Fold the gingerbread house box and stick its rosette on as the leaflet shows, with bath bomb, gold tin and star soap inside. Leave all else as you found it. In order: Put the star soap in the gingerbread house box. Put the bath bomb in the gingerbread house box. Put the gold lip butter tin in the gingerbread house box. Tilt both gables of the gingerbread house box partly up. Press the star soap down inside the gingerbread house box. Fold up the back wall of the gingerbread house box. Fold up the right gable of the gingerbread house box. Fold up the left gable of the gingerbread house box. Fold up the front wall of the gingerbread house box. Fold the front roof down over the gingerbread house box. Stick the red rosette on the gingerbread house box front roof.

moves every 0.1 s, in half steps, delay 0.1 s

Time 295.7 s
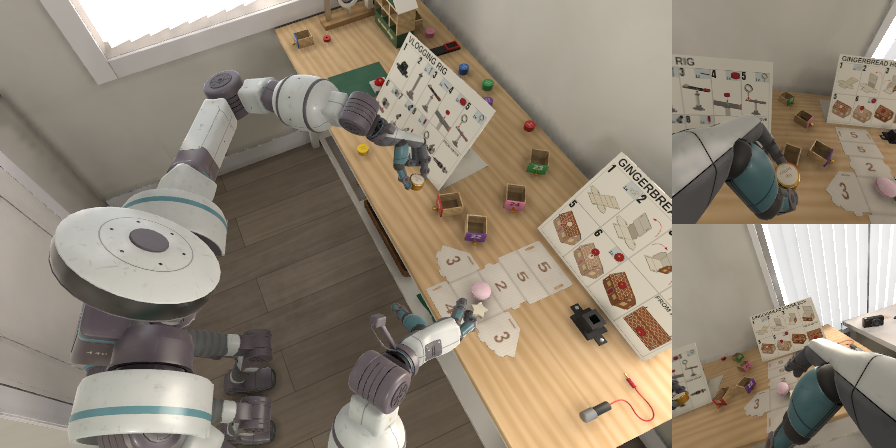C558 R533731335501567575600499499119t521486652i530630654m506630655e473785228 L534743433520582447424478438024t521473653i523415655m509444579e403719499

L542524396499504496500e600590459
L543528398499504496500e596578454
L544528399501504494500e591568450
L544532399501504494500e587564446
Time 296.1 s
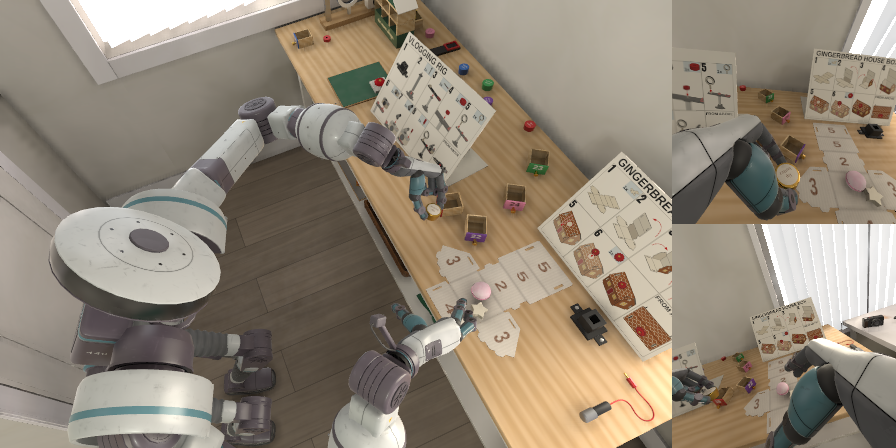C558 R533731335501567575600499499119t521486652i530630654m506630655e473785228 L543748412520582446422480441024t521473653i523415655m509444579e424737491

L545536401500502493500e580560443
L548540404501502490500e570558442
L547544407501502487500e562556441
L545550411499502484500e548558442
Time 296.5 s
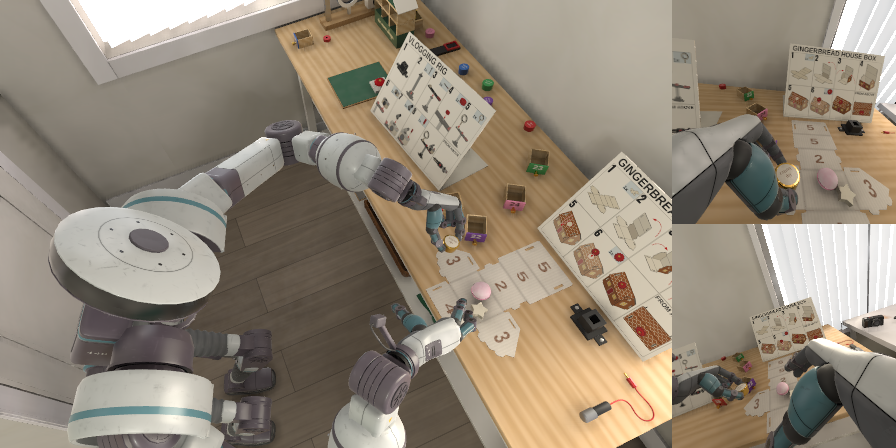C558 R533731335501567575600499499119t521486652i530630654m506630655e473785228 L555756389524581446419486443024t522473653i523415655m509444579e441750479

L538554415500502481500e533558448
L525550436500500478500
L510540460499500479500
L501524483498500487500
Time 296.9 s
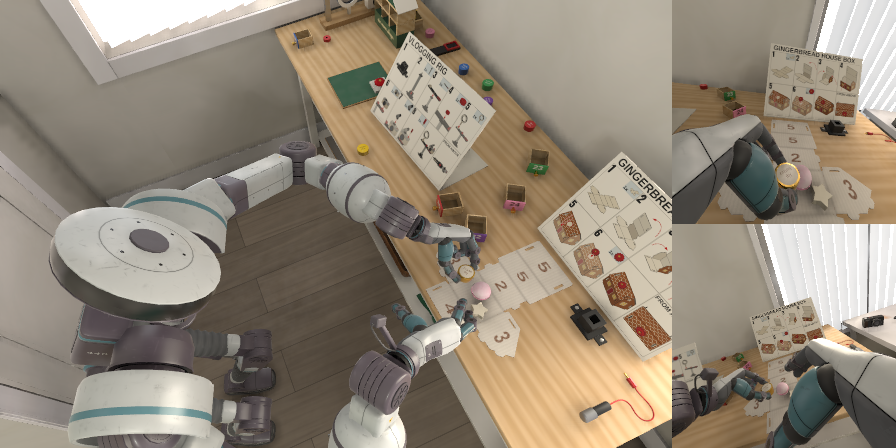C558 R533731335501566575600499499119t521486652i530630654m506630655e473785228 L563766373534577446417497444024t522473653i523415655m509444579e449762468

hold
L500500500
hold
L500504500
L500518500
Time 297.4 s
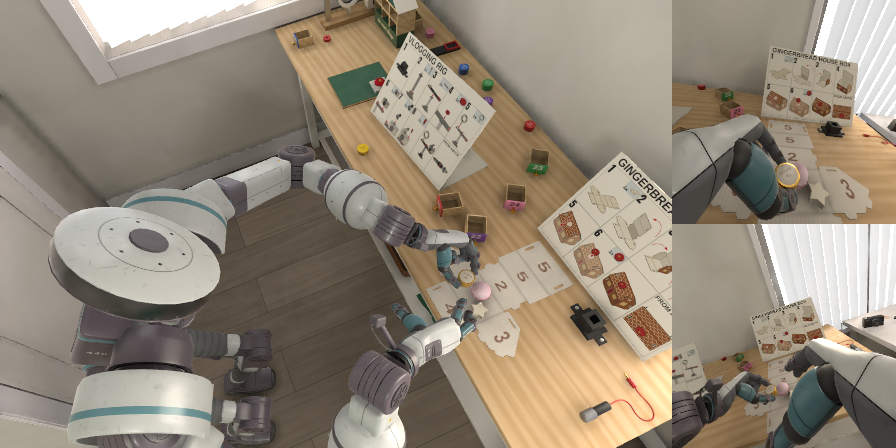C558 R533731335501566575600499499119t521486652i530630654m506630655e473785228 L563768371537576446417500444024t522473653i523415655m509444579e447765467

L500534500
L501542502502500499500
L501540502
L500534500e491508501
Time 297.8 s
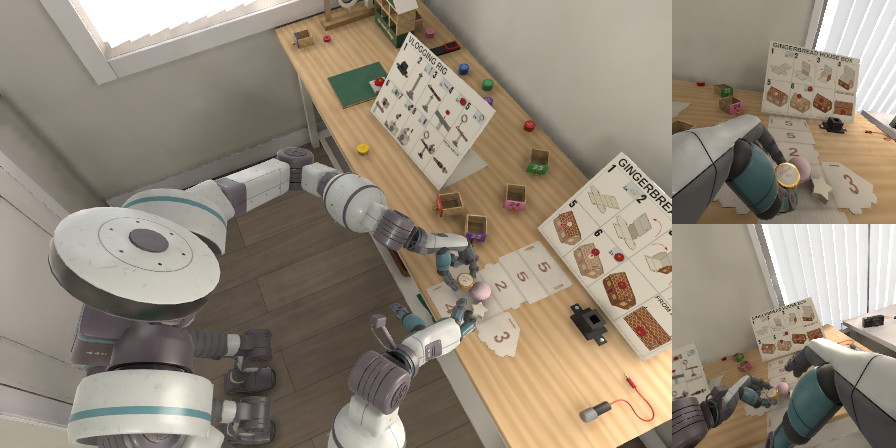C558 R533731335501566575600499499119t521486652i530630654m506630655e473785228 L563773371537576446417500444024t522473653i523415655m509444579e445768467

L500528500
L498522501
L500518500
L500510500
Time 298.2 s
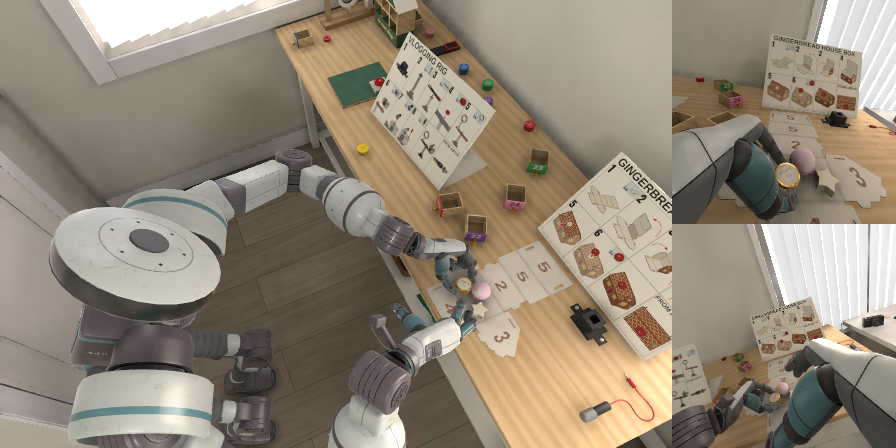C558 R533731335501566575600499499119t521486652i530630654m506630655e473785228 L563780372537576446417500444024t521473653i523415655m509444579e444770467

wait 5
Lt500490499
Lt500495499i501505499
L500502500t500500499i500499500
Lt500501500
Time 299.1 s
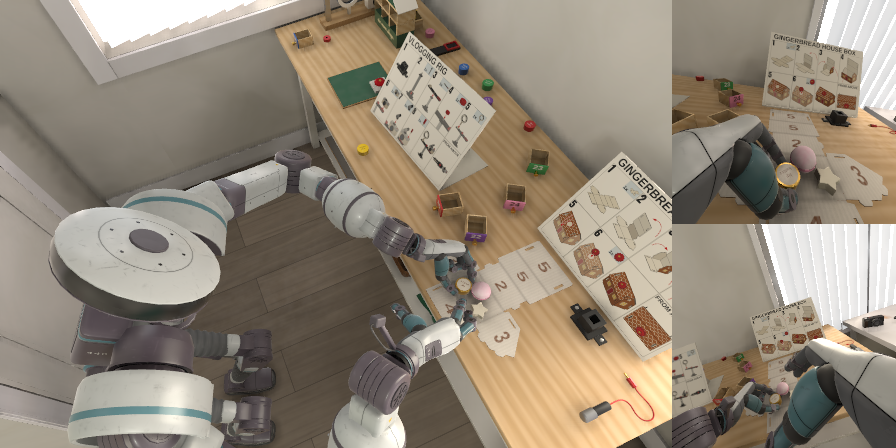C558 R533731335501566575600499499119t521486652i530630654m506630655e473785228 L563781372537576446417501444024t522474653i523415655m509444579e443770466

hold
L500500500t500501500i500499500
Lt500502500
Lt500506500i499494500m500500501
Lt499510500i499490499m500501507
Lt499514500i499488500m500500507
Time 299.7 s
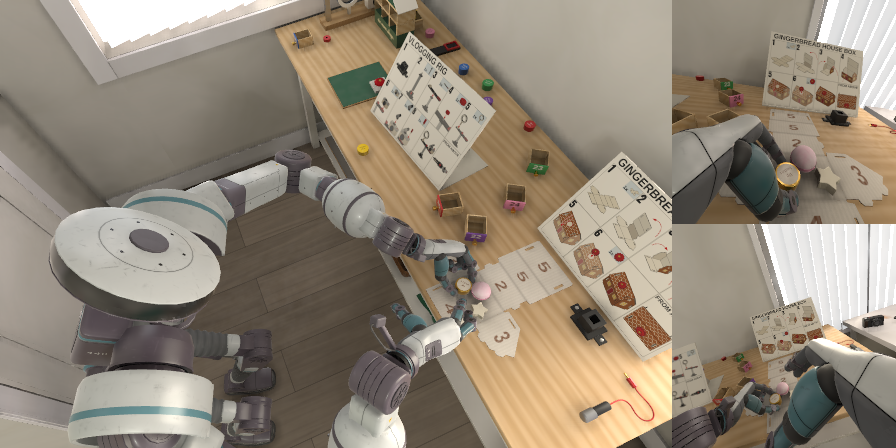C558 R533731335501566575600499499119t521486652i530630654m506630655e473785228 L563781372537576446417500444029t522477653i522411655m509444579e443770467

Lt499517500i500488500m500500507
Lt499516499i500492500m499500507
Lt499511499i500495500m499501506
Lt500502500m500501505
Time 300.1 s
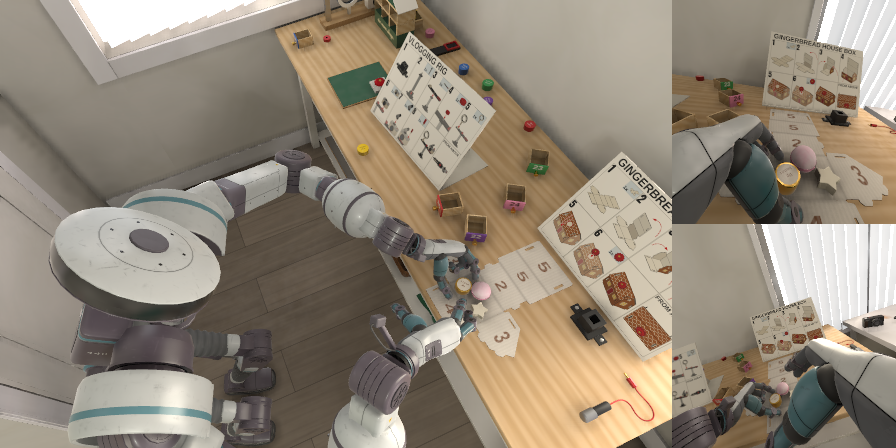C558 R533731335501566575600499499119t521486652i530630654m506630655e473785228 L563781372537576446417500444054t521495653i522397655m509445588e443770467

Lt500494501
Lt501491501
Lt500492501
Lt500494500
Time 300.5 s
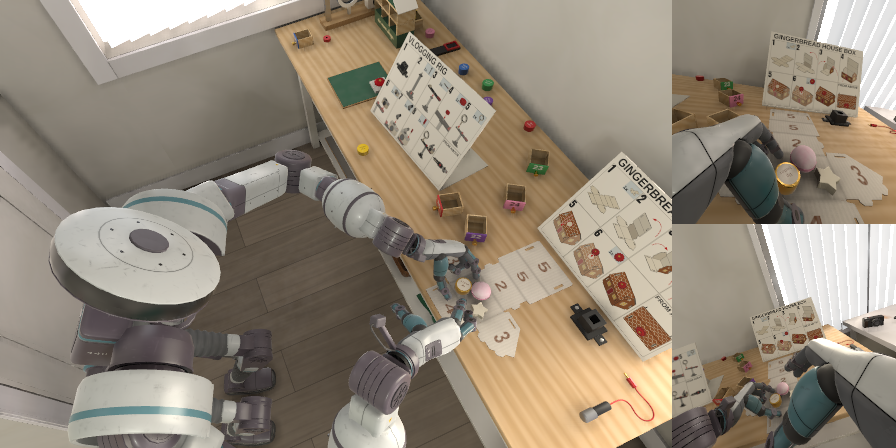C558 R533731335501566575600499499119t521486652i530630654m506630655e473785228 L563781372537576446417500444055t521496653i521395655m509446593e443770466

Lt500496500
Lt499497500
L500498500
L499488503
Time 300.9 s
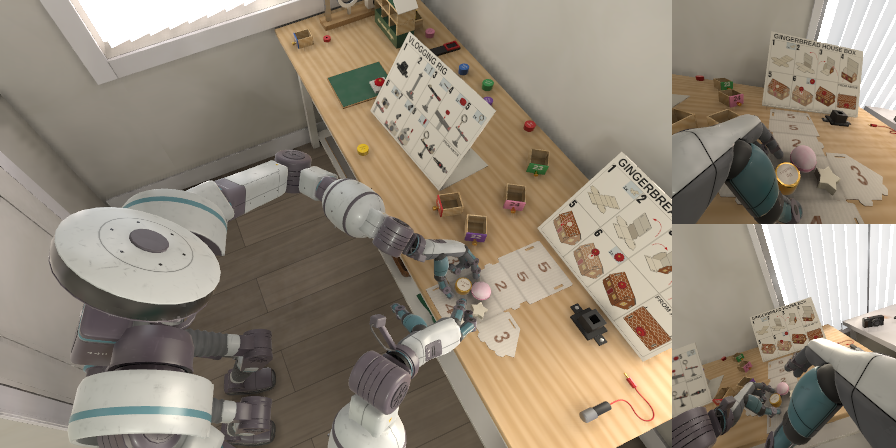C558 R533731335501566575600499499119t521486652i530630654m506630655e473785228 L563781372537576446417500444048t522488653i521394655m509446593e443770466

L496476505
L495462508t500501500
L494450509t500502500e509474511
L497438507e518468510
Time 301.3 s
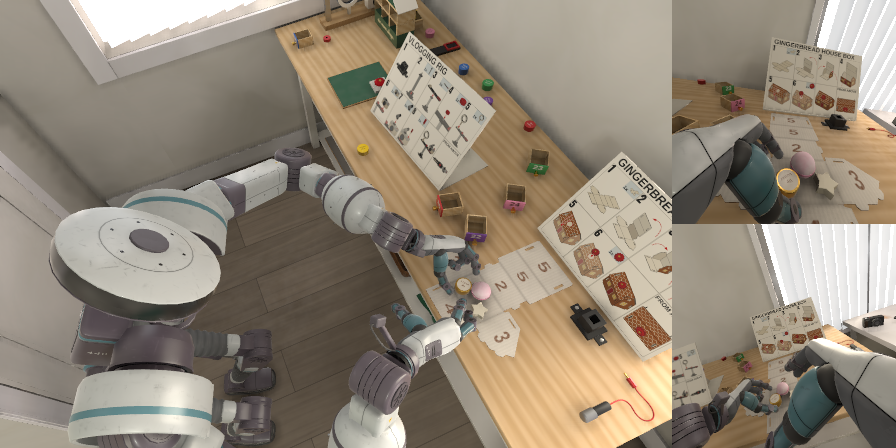C558 R533731335501566575600499499119t521486652i530630654m506630655e473785228 L562776373537576446417500444047t521488653i521394655m509446593e444769467

L503428501e525470502
L506426494e533474495
L507424493
L504444495
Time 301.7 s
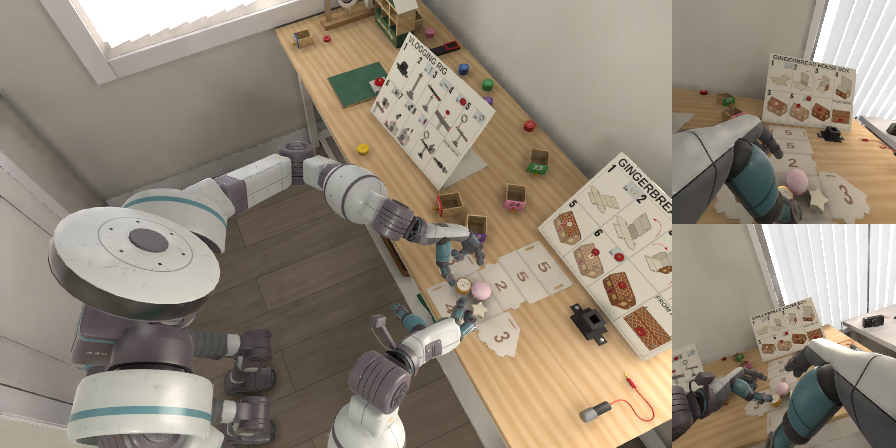C558 R533731335501566575600499499119t521486652i530630654m506630655e473785228 L562761373537576447417501444049t521489653i521394655m509446593e448762468

hold
L500496500
hold
hold
Lt500501500i500498500
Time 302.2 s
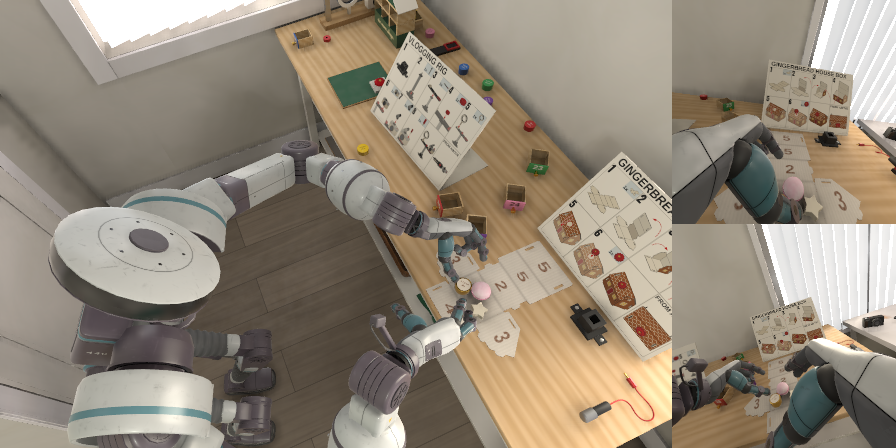C558 R533731335501566575600499499119t521486652i530630654m506630655e473785228 L563755372537576446417500444049t521489653i521394655m509446593e452760468

Lt500507501i500492501
Lt500516500i500485500
Lt500520499i500484499
Lt500517497i500485497
Lt500510498
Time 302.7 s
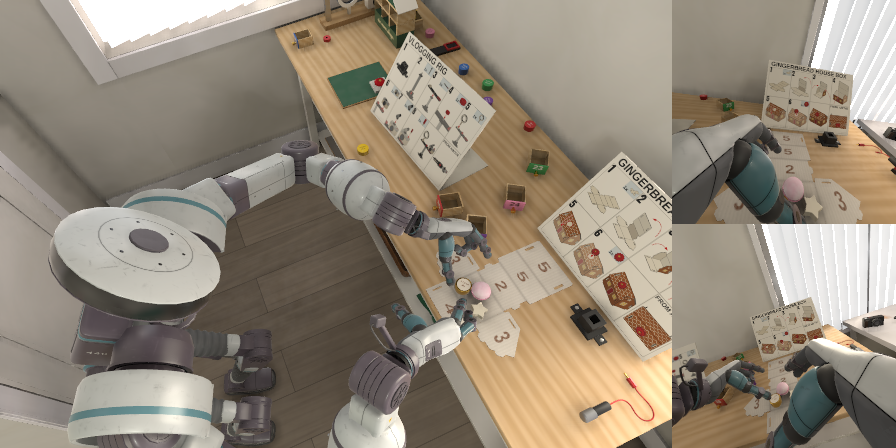C558 R533731335501566575600499499119t521486652i530630654m506630655e473785228 L563755372537576446417500444071t521504654i521380655m509446593e452760468

hold
hold
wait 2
Ri499500500m500497500
Ri497500500m500476497
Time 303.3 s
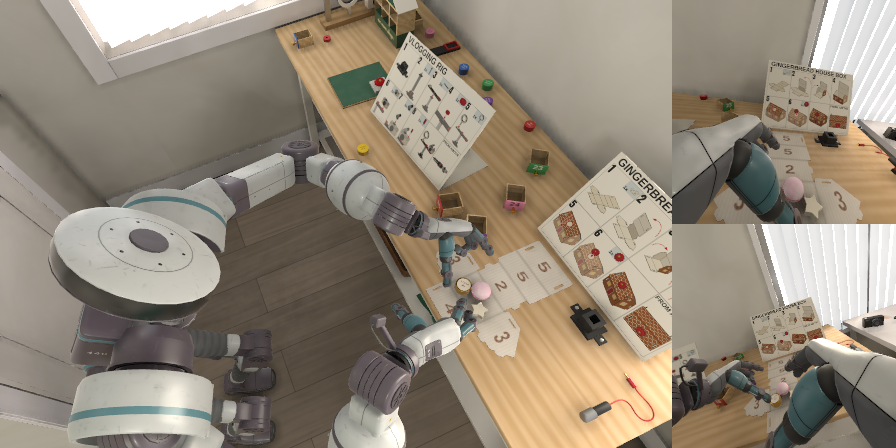C558 R533731335501566575600499499119t521486652i530630654m506630655e473785228 L563755372537576447417500444085t521514652i521371653m509446593e452760468

Ri494500499m501442479
Ri493500499m502432450
Rm502452445
Rm502482461
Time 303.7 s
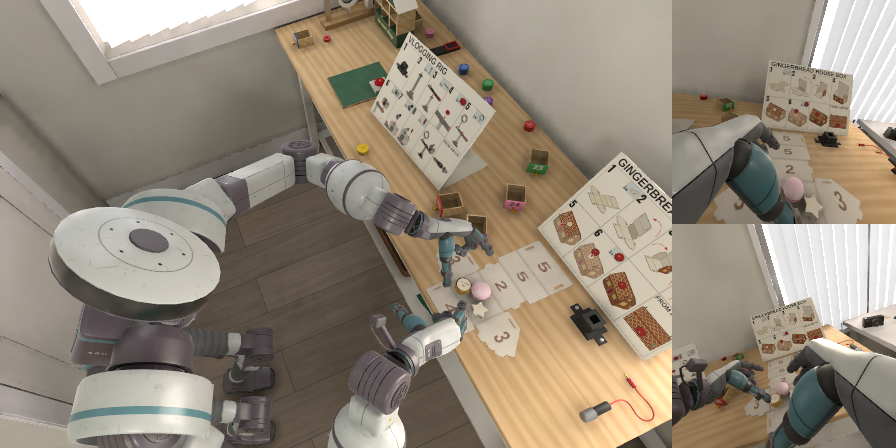C558 R533731335501566575600499499089t521486652i523629653m507563620e473785228 L563755372537576447417500444085t521514652i521371653m509446593e452760468

hold
Rm500499495
hold
Rm500500499
B501497506
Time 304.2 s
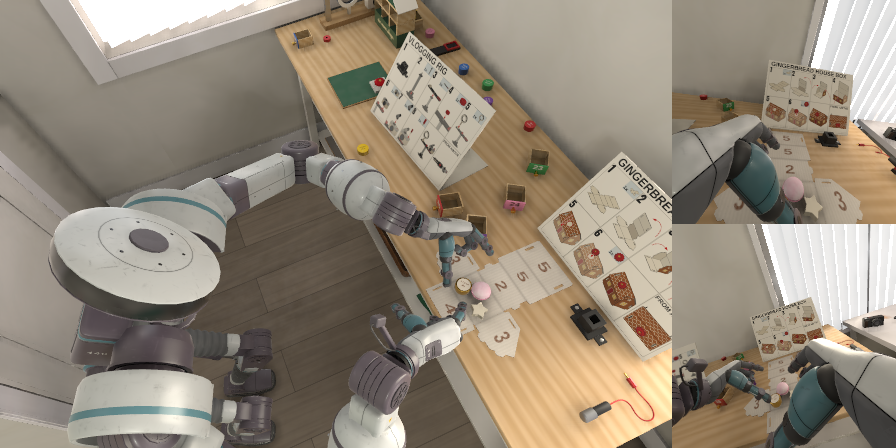C558 R533731335501566575600499499085t521486652i522629653m508554594e473785228 L563755372537576447417500444085t521514652i521371653m509446593e452760468

B502490518
B503482533
B504475545
B505470554
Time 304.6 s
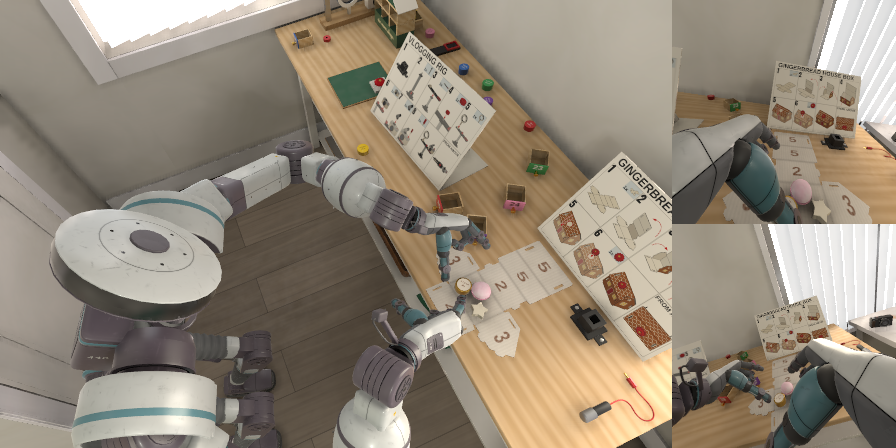C558 R533731339497567575600499504085t521486652i522629653m508555593e479785230 L561756378539576448420500440085t521514652i521371653m509446593e446760468

B506468557
B506469556
B505473550
B504478540
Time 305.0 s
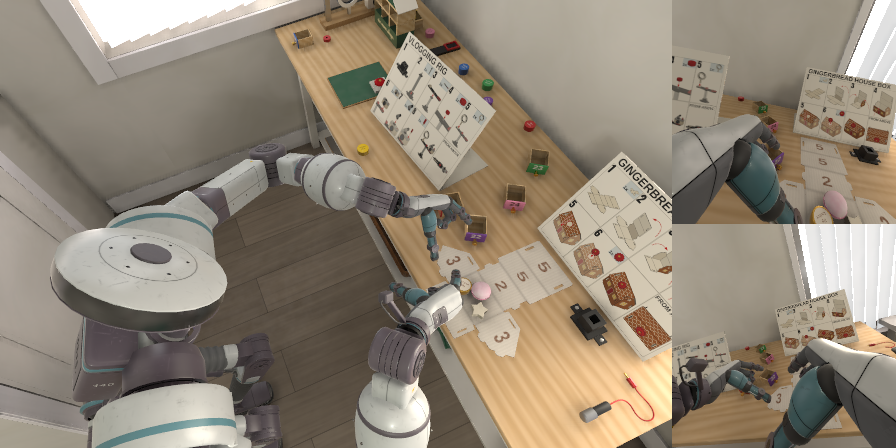C558 R533731351487566574598499518085t521486652i522629653m508555593e496785236 L555755393546576454429500429085t521514652i521371653m509446593e425760466

B503486526
B501494511
hold
hold
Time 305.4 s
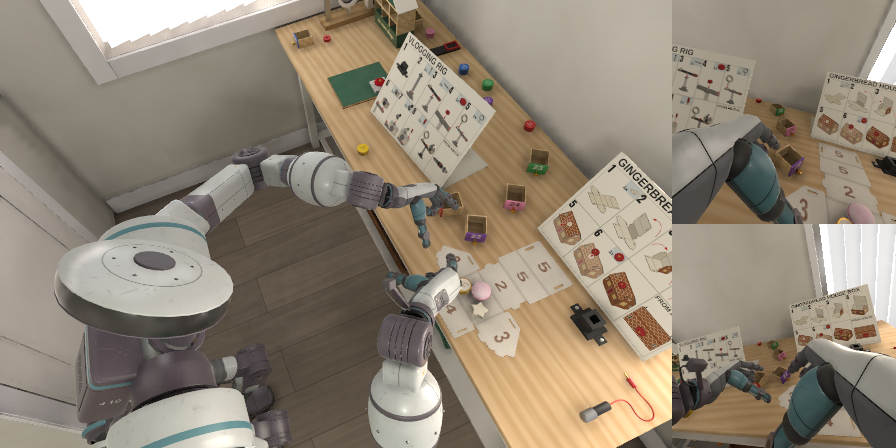C558 R532731360479566572596499528085t521486652i522629653m508555593e505785241 L549755404551576459437500422085t521514652i521371653m509446593e415760463

hold
hold
hold
R518506498494496499500t500501500i499495501 L505504497505506504500t500499500i500505501
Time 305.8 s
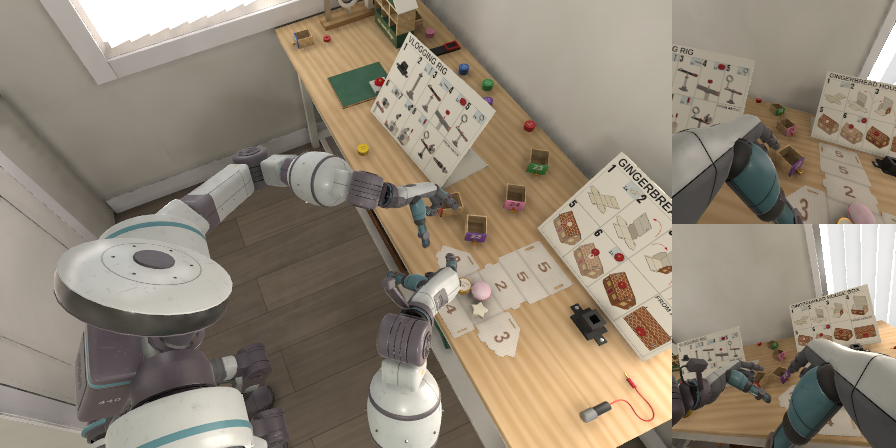C558 R531731360480566572596499528085t521486652i522629653m508555593e505785240 L549755404551576459437500422085t521514652i521371653m509446593e415760463

R537514498487490499500t500504501i499489502 L511506495510512508500t500496501i500511502
R561524498481484496500t500507502i500486502 L519508492515518512500t500493502i500513502
R577530497475482495500t500509501i500487501 L525512486517524515500t500491501i500513501
R589532494473482496500t500511500i500489500 L528510484518526517500t500489500i500511500
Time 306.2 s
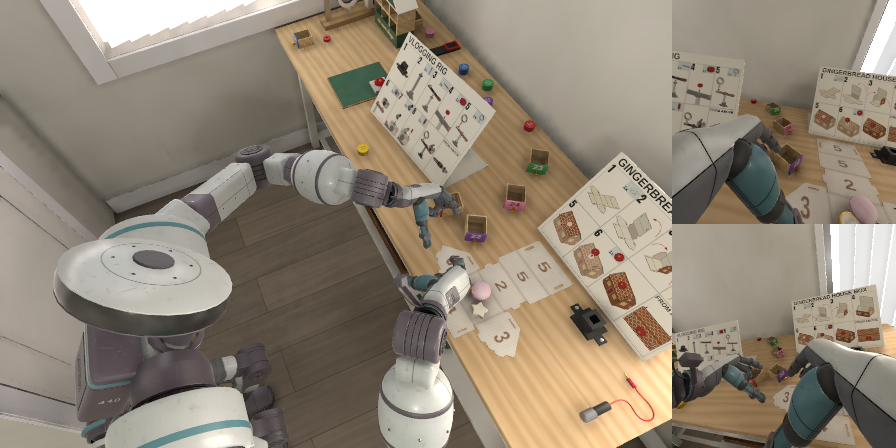C558 R538734359476572565594500535077t522490653i521619654m508555593e508781239 L551757403544581461431502427077t521510653i521381654m509446593e419758463

R592534495473482496500t500511500i500489500 L530508483518526517500t500489500i500511500
R592536495474482493500t499510499i500489494 L531508482520526516500t500490500i500511494
R593538492473484491500t500510500i502489489 L533510481520526516500t500490500i501511488
R592542488473486491500t500509499i502491484 L535510480520526516500t500491499i502510484
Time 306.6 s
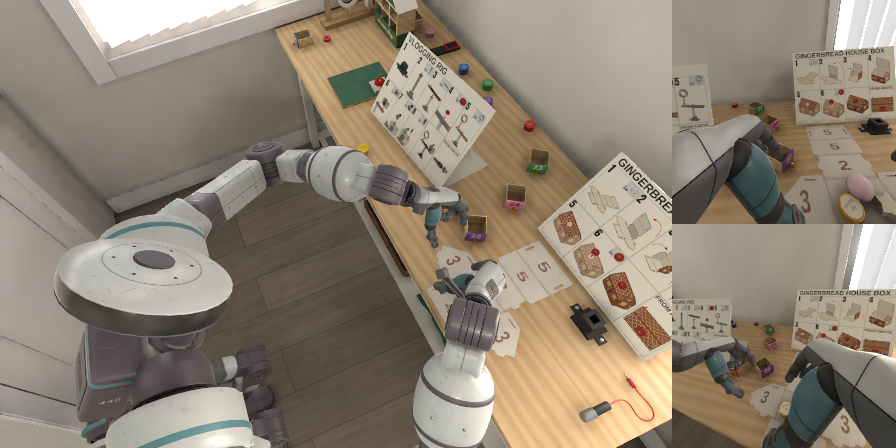C558 R557742358471584546588505547055t521503653i521604654m508555593e516771239 L556759400526590466418501442056t521497653i521396654m509446593e429753461

R589546483473486491500t501510494i503492486 L536512481519526514500t501490493i503508486
R584552479473488491500t502511486i501497492 L536516481519526514500t502489486i502503492
R578556477472488490500t502511482i501497497 L537520483520526516500t503489482i501502497e554474477
R571564473472488487500t501504490i500499499 L537524483520526516500t501495490e553474475
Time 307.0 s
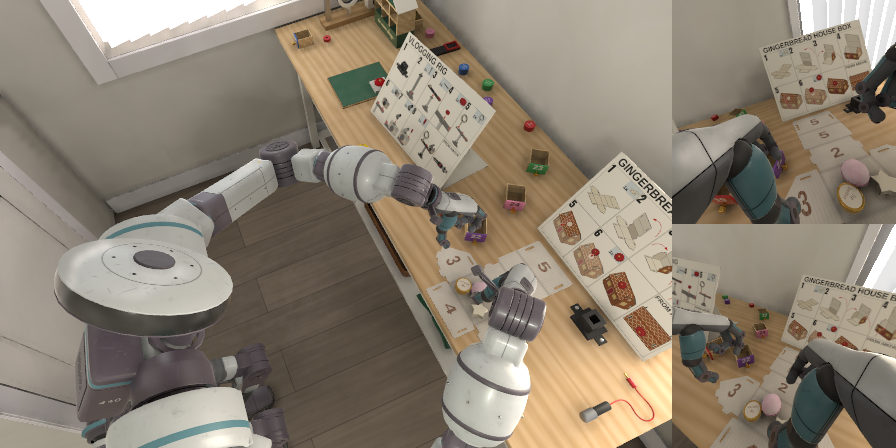C558 R575752354471593525583511555036t523517647i524592636m508555593e522762242 L563763397509596475409499459036t523483647i525408636m509446593e441749457

R560570468473490484500t500504493 L537532483520526513500t500496493e549480473
R548576464474492481500t500501499i500499499 L532542486520526513500t499499501i500502499e542490473
R536576467475492480500t500505499i501495499m500500497 L527546490518526512500t500495500i501506498m500500497e537492476
R524566477481492482500t500501498i500500501m500499500 L516546492514522510500t501499498i499500500m500499500
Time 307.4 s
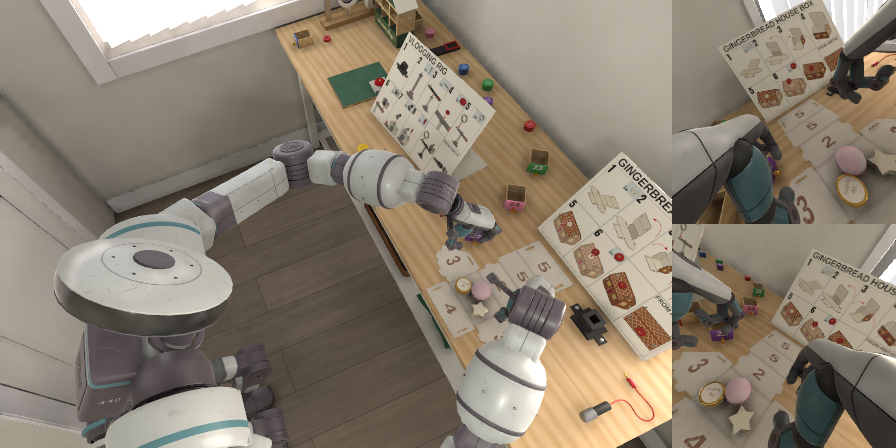C558 R589767346480598504579514559028t524524635i525591635m508555593e523758241 L570769394495599489403493477028t524476635i525409635m509446593e452744451

R514548488487494484500t500501499i500498500m500499500 L507540496512516507500t500499498i500501500
R505524497493498490500t500500498i499503500m500500502 L502524499507508503500t500501497i499497501m500500502
R500508500i500502500 Lt500500499
L500500500500500500500
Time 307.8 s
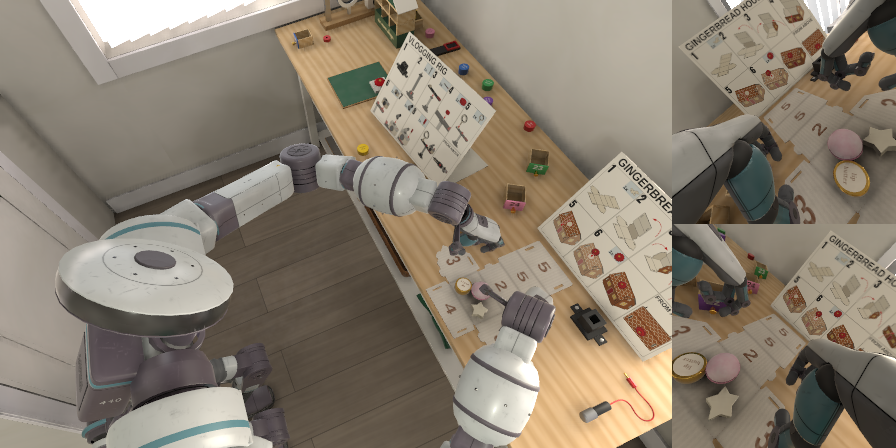C558 R593778343490599493578512561025t524526634i525589635m508554592e522760239 L572778393488599499401488488026t524475634i525411635m509445593e456744448

L499500498
R500504500 L499502498
R501522497 L499518498500502500500
R501538494500498500500 L497536499
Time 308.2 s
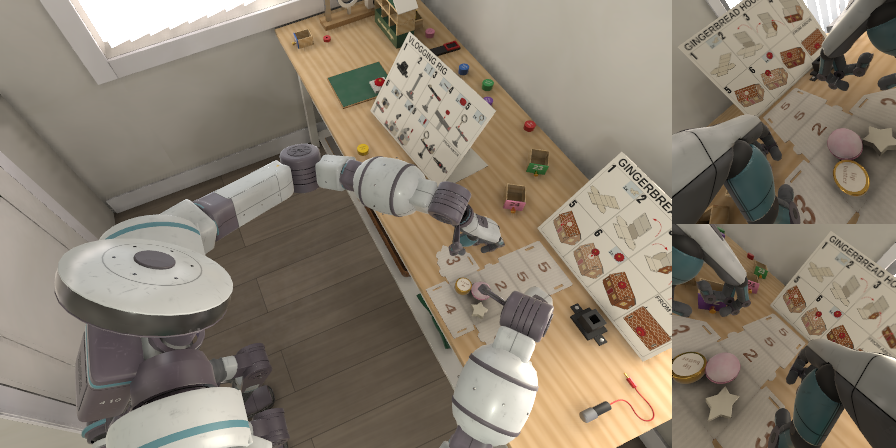C558 R593778343490599493578512561026t524526633i525591635m508554593e522760239 L572778393488599499401488488026t524474633i525410635m509446593e456744448

R503544493 L498542497498502501500
R501538494 L499534498498502501500
R501528497 L499526498500502500500
R500518500 L498518501
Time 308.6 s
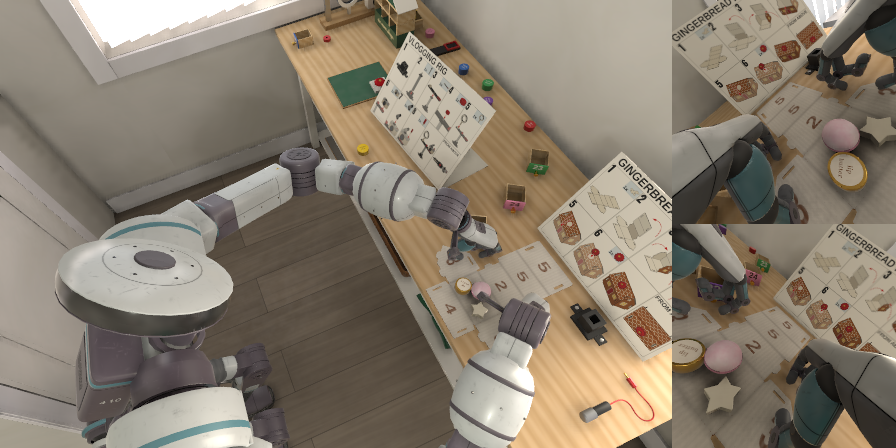C558 R593786342490599493578512561026t524526633i525591635m508554593e520764237 L571785393487599498401487490026t524474633i525410635m509446593e454748448

R500512500 L498510501
R500510500498500501500 Li500499501
L500510500
hold
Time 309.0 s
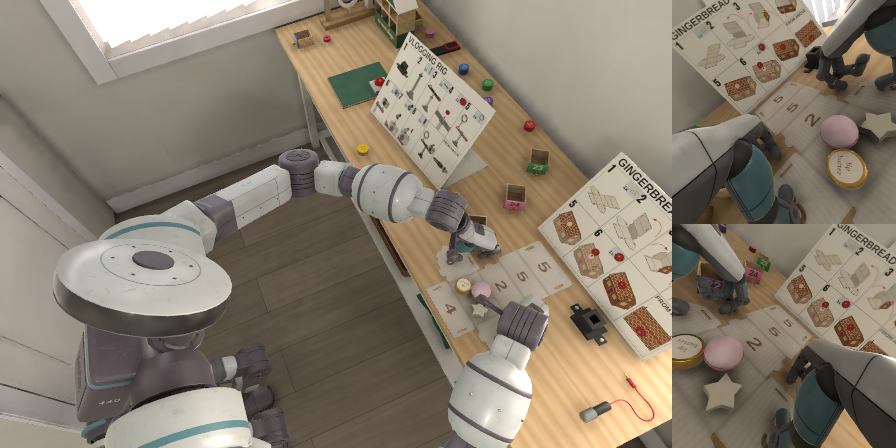C558 R593787341491599493578511561026t524526633i525590634m508554593e519765237 L571786393488599499401488490026t524474633i525410634m509446593e454749448

R497508499i499501502 L497508499i500499502
R492508498 L491506497i499498502
R485506495 L487506494
R480506491 L481506493i500499502
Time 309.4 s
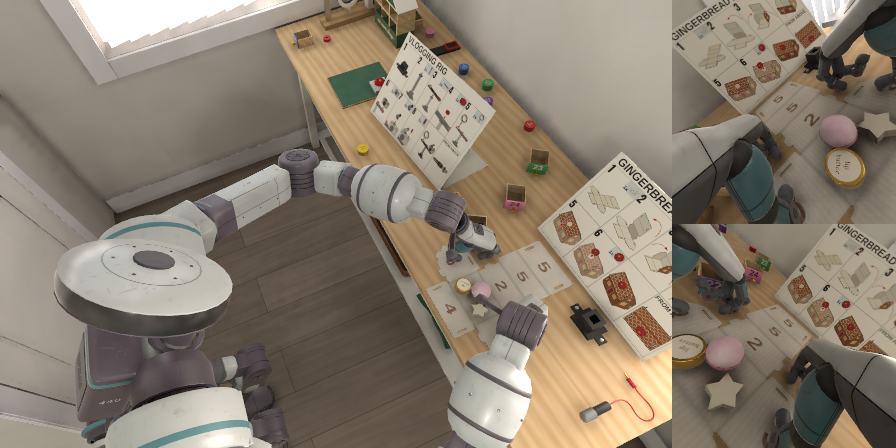C558 R593787341491599493578511561026t524526633i525591635m508554593e519765237 L571786392489599499401489490027t524474633i525409635m509446593e453749448

R479506490 L478506493e489496509
R475506488 L472506490i500500502
R468506487 L467506486
R464506485 L463506484
